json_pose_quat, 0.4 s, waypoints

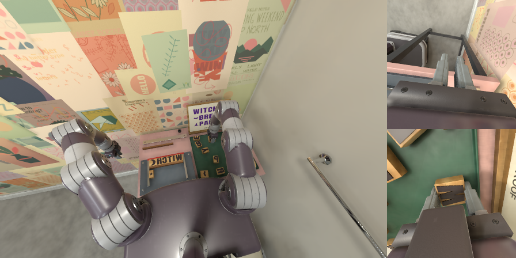R 508 -264 20, 0 0 -100, 100 -6 0, 49. L 469 406 84, 0 0 -100, 100 0 0, 17. Base. Head -12 54. Camera 16 -14 901, 57 -12 -81, -20 -98 0
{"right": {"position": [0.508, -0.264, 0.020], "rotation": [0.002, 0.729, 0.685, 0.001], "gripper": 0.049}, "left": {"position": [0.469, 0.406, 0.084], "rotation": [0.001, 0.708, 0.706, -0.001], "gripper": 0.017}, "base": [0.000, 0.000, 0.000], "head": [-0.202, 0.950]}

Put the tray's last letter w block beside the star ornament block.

{"right": {"position": [0.507, -0.262, 0.047], "rotation": [-0.001, 0.732, 0.681, 0.001], "gripper": 0.039}, "left": {"position": [0.468, 0.407, 0.084], "rotation": [-0.002, 0.705, 0.709, 0.000]}, "base": [0.000, -0.001, 0.000]}
